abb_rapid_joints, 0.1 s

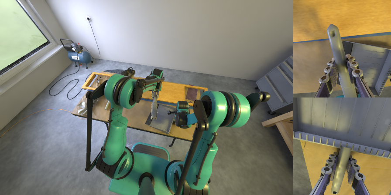R joints -5 33 164 -6 92 -73, 408 -172 35, -3 -11 -99, 98 -21 0, 21. L joints -13 35 130 1 94 -159, 555 53 133, -7 -1 -100, 13 -99 0, 21. Torso joints 100. Camera 45 15 856, 56 12 -82, 22 -98 0
T_ROB_R: MoveAbsJ [-5.2,32.8,163.7,-6.3,91.9,-72.9], vmax, fine, tool0;
T_ROB_R: g_MoveTo 20.7;
T_ROB_L: MoveAbsJ [-12.8,34.7,129.5,1.5,93.7,-159.5], vmax, fine, tool0;
T_ROB_L: g_MoveTo 20.5;
Set_torso [100.0];

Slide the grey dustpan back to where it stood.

T_ROB_R: MoveAbsJ [-1.8,32.8,163.3,-6.5,91.0,-81.7], vmax, fine, tool0;
T_ROB_R: g_MoveTo 0.1;
T_ROB_L: MoveAbsJ [-13.8,34.2,129.6,1.4,94.3,-163.6], vmax, fine, tool0;
T_ROB_L: g_MoveTo 0.3;
